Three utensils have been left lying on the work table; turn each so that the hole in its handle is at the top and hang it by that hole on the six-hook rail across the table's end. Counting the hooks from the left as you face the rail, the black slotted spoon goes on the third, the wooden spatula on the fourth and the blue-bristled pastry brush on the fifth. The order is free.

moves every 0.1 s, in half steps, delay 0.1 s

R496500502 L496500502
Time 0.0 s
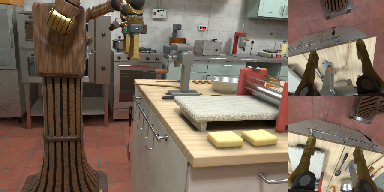C515 R497529499500600501480499598100e448425535 L482533594500600500480500598100e457462663

R497504497 L496504499
R497516497e530536506 L496516499e508536500
R496536499e530554506 L496536499e508554500
R496554499e531570504 L496554499e508570500
R497564500e533576503 L497564500e510578498
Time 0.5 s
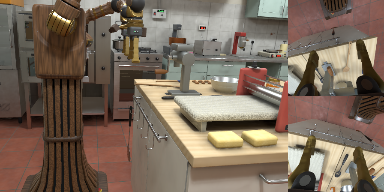C515 R497531499500600501480499598100e448427535 L482535594500600500480500598100e457464664

R499562499e533576503 L499562499e508578500
R496558499e530574503 L499558499e508576500
R496554499e529572504 L497554497e507572498
R496546499e524570509 L496546499e506568500
R497530497e520560510 L496532499e503556500
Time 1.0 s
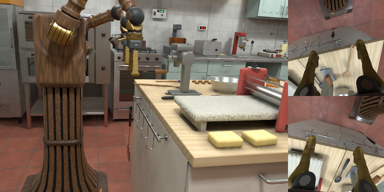C515 R497544499500600501480499598100e449438535 L482548594500600500480500598100e457476664

Re522542509
hold
hold
hold
R500492503493504505460 L509504508500500500460
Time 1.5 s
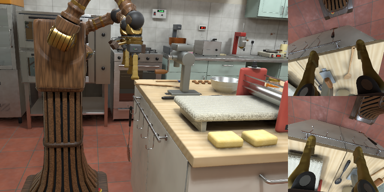C515 R497547499500600501480499598100e448443535 L482551594500600500480500598100e457481664

R504480504486512512460 L524508522501500499460
R517464508477526522460 L552516544501498496460
R532452513470540533460 L578524566501498496460
R548452519472554540473 L597530583501498493477
R558460523478566542500 L609534594501498493500
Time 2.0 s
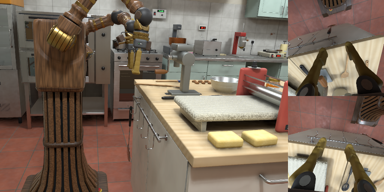C515 R500543499490599492491507599051e453447546 L489553599501600501479500598049e457483667

R566472525488576540500 L615536599502498491500
R569482525496582537500 L615536602
R573492526503588532500 L614538604502500491500
R575500528508592527500 L613538605504500490500
R575506528511592521500 L613538605502500489500
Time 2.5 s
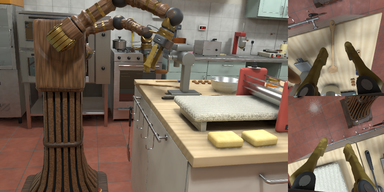C515 R515537505459591499541519589044e471465547 L515561620506600501478500598047e458491674

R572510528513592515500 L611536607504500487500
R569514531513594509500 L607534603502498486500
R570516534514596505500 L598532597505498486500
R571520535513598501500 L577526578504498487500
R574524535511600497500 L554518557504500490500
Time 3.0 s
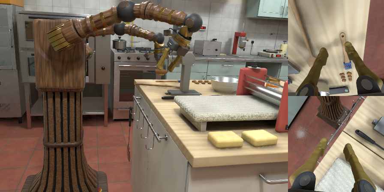C515 R531540511461586532584519550044e482481529 L537569640513599503477500597047e460500675

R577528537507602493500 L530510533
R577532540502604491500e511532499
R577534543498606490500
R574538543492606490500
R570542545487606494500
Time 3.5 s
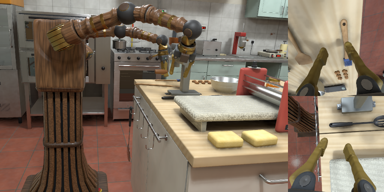C515 R548546519493586550598516486044e482483526 L543571646516599504478499597047e462504673

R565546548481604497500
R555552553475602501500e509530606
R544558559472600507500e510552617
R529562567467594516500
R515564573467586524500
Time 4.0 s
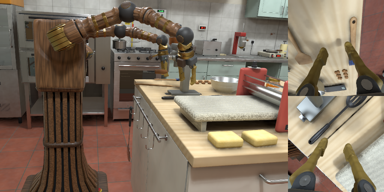C515 R560556529521593530566510425044e481481545 L543571646516599504478499597047e462504673

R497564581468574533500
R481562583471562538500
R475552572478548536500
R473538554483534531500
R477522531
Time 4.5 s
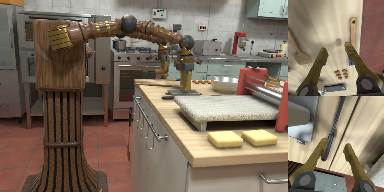C515 R560568544506600504525502403044e482494563 L543571646516599504478500597047e462504673

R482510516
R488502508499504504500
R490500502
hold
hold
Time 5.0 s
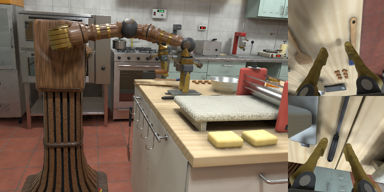C515 R558571548499600500519501402044e482499563 L543571646516599504478500597047e462504673

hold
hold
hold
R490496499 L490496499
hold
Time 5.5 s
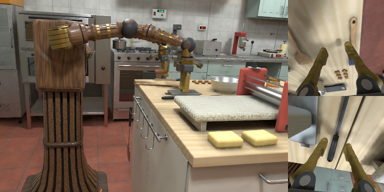C515 R559571548499600500519501402044e483499563 L543571646516599504478500597047e462504673

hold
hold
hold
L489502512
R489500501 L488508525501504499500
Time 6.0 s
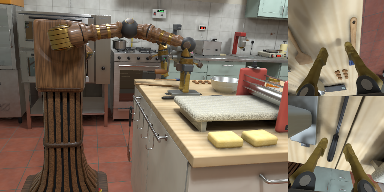C515 R559570547499600501519501402044e483499563 L543571646516599504478499597047e462504673

R492508503 L488516546501506499500
R494520503 L486524560500510500500
R497538503 L486530566500510500500
R497550503 L486534560500510500500
R494554503 L488536546
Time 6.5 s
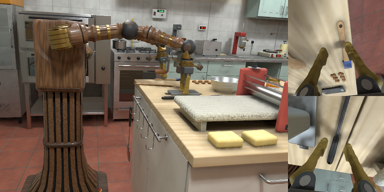C515 R559574548499600500519501402044e483501563 L542575655516599503482499598047e460505679

R493546502 L489538527
R492534500 L491532513500502500500
R490520499501502499460 L493520505501502499460
R487510499500502500460 L493510502501500499460
R487508499501502501460 L492504500500500500460
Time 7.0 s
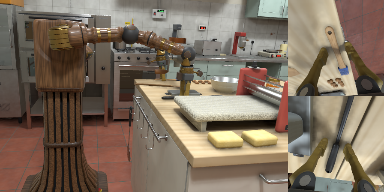C515 R560581548500600500519500402039e485506561 L541581660517599503485500599043e459509683

R486506501501500501469 L492504503500500500464
hold
hold
L492500500
R484498496 L487500494
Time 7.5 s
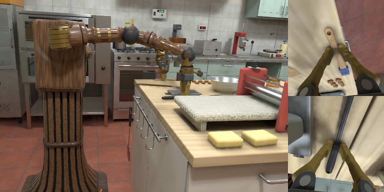C515 R560582549500600500519500402017e485506561 L541581660517599503485500599016e459509683

R484490496 L479498484
R483470495501500501500 L461498462
R480448487501496501500 L443498440
R469430469504484504500 L424498426
R453426444506472508500e506482470 L411498422
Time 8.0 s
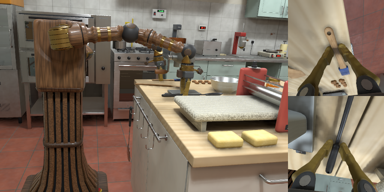C515 R560577548499600501521501402017e484504561 L536581654517598503485500599016e458507685

R434430415506456514500e507476463 L399498427
R416440394506444517500 L392498431
R404448383505434518500 L389498437499502501500
R395456380505428515500 L387498440
R387466384503424514500 L387498440
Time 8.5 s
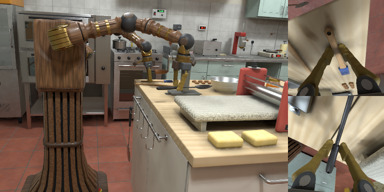C515 R549566533491600503547507412017e482492560 L519581642518598503485500599016e455501689

R379476390503420511500 L391500444
R371490401502416507500e488464492 L409500452
R366504413502412504500 L429498462501502501531
R362520431504410501500 L455498478
R362532450504406498500
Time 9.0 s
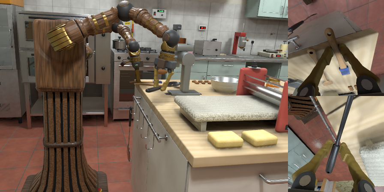C515 R524562510485599498588512455017e477479559 L500581631518598503486500599025e453496690

R363548472507404495500 L486498495
R365560496508404494500e478458485 L493496499
R372572519510404495500 L496486499
R380580537511406494500 L496474502
R391582555511408494500 L495452517
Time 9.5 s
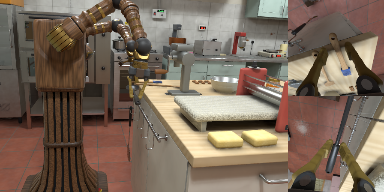C515 R498574508491599495598510517017e470466556 L498580630517598503487499599047e453496689

R401582567510412495500 L493434537499504499500
R413580578510416495500 L491422573499506499500
R422578586508418494500 L488420605500510500500
R431578594508418494500 L485424632500510500500
R437574599507420493500 L483430647500510500500
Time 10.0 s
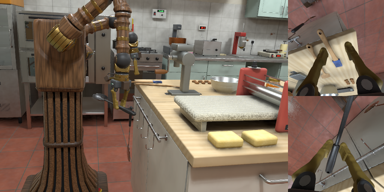C515 R481590522497600497572504570017e468460535 L497568642518598502490500600047e446490698

R448568596507426493500 L481438658501508501500
R457556586507438493500 L479446662501508501500
R470540562505456494500 L479450660
R479524538503474497500 L479452651501504501500
L482458624
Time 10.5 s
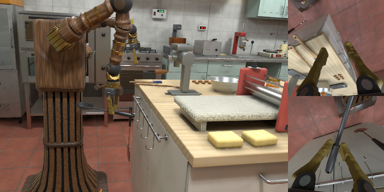C515 R473602538501600500537499593017e476473519 L494557669518598501496500600047e424489717

L484468591501502501500
L488482554
L493490529
hold
hold
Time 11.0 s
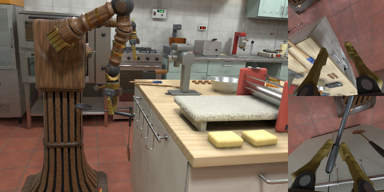C515 R472603540502600501532499595017e478475519 L492551687518598501497500600047e413491724

hold
L496498499
hold
hold
R493502496
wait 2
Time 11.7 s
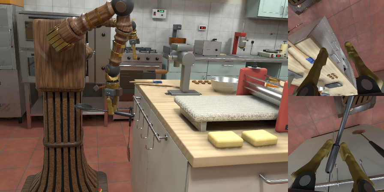C515 R472603540502600501532499595017e477475519 L492551687518598501497500600047e413491724

L496498499
hold
hold
R499502513
R503504527
R506506535
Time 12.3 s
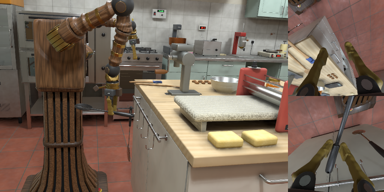C515 R472603540502600501532499595017e478475519 L492551687518598501497500600047e413491724

R504506531
R501506520501498501500
R498508509
R496510502
R494512500500500500500
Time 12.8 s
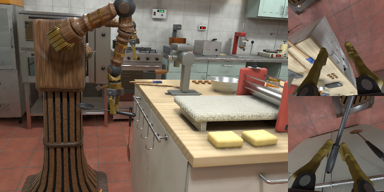C515 R474604546501600501532499595017e479476526 L492551687518598501497499600047e413491724

R494514497
R494514497
R496516496500500497500
R497518497501500496500
R496522499502500491500
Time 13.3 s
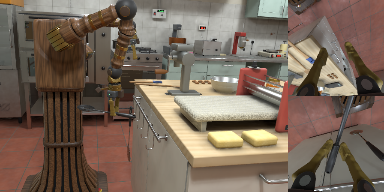C515 R474607546502600501531498595017e481479525 L492551687518598501497500600047e413491724

R499522499502500489500
R496518499502500489500
R497510497
hold
hold
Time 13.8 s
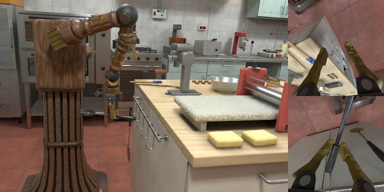C515 R474611546508600503531495595017e482486518 L492551687518598501497500600047e413491724

hold
hold
R494514495501496490500
R497528492503492476500
R499538486504488463500
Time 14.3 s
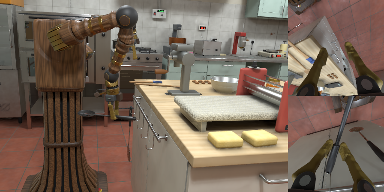C515 R474611546509600503531494595017e483487517 L492551687518598501497500600047e413491724

R502540486506484457500e503604438
R506540487505484453500e500608449
R511540488503484452500
R514540488503484452500 L496498499
R518538489502484450500
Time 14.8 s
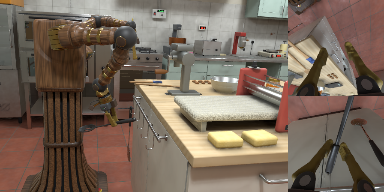C515 R476620544538592508517484597017e483508505 L492551687518598501497500600047e413491724

R521538489502484450500
R524536489500486449500
R525534490500486449500
R528532490499486448500
R529530492498486449500
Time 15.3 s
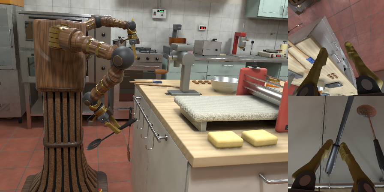C515 R481627542563577513503481598017e482528504 L492551687518598501497500600047e413491724

R532530491496488448500
R534528493495490449500
R536524493495490449500
R538520494495492449500
R539518492495492449500
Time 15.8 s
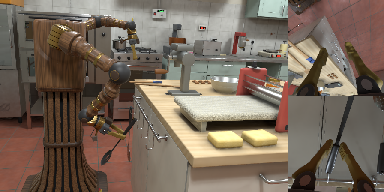C515 R488633540586548518487486598017e478545508 L492551687518598501497500600047e413491724

R542514492493494451500
R544512494492496452500
R542508495492496455500
R541504497494498459500
R533502500497498468500
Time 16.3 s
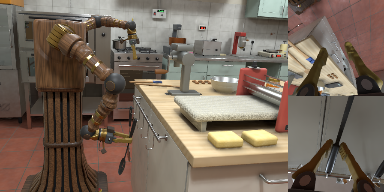C515 R497636539596518520480496598017e473558514 L492551687518598501497500600047e413491724

R526500502499500475500
R514500502501500484500
R507498501
hold
hold
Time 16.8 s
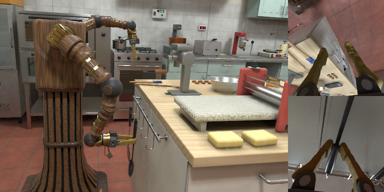C515 R502637539598505520480499598017e470563516 L492551687518598501497500600047e413491724

hold
hold
hold
R500498500
R501498501
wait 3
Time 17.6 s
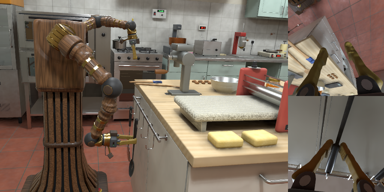C515 R502637539598505520480499598017e470563517 L492551687518598501497500600047e413491724

hold
R497498500500500500527
hold
hold
hold
hold
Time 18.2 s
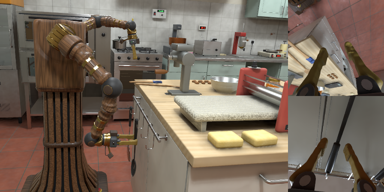C515 R502637539598505520480499598045e470563517 L492551687518598501497500600047e413491724

hold
R493498499
R484498496
R470500494499502504500
R456502492496506513500
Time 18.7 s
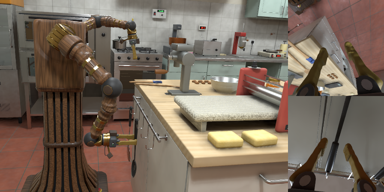C515 R501636539598505520480499598045e470563517 L492551687518598501497500600047e413491724

R447506490496512529500
R447508490495522547500e522460476
R449508494497530562500
R450504498502536572500
R451494504508542575500
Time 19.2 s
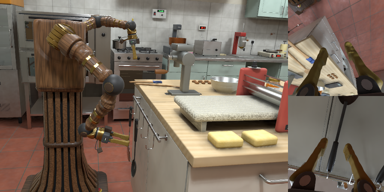C515 R492638537595531507493498600045e472559513 L492551687518598501497499600047e413491724

R452484508513548574500
R453470514519552571500
R454458521523556567500
R457446526526560561500
R462436533528564552500
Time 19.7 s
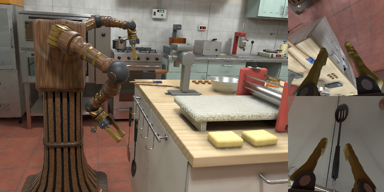C515 R484635539571569486525493597045e477544505 L492551687518598501497499600047e413491724

R466426540529568545500e504438469
R472418545527570538500
R480408552527574533500
R489398557525578529500
R496390567524584524500
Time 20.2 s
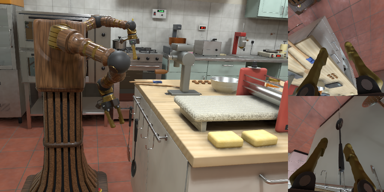C515 R478619547534591477571491569045e478532498 L492551687518598501497499600047e413491724

R505384575522588520500
R514382583521592516500e521458533
R526380591518594513500
R536384597517598511500
R546388604516598509500
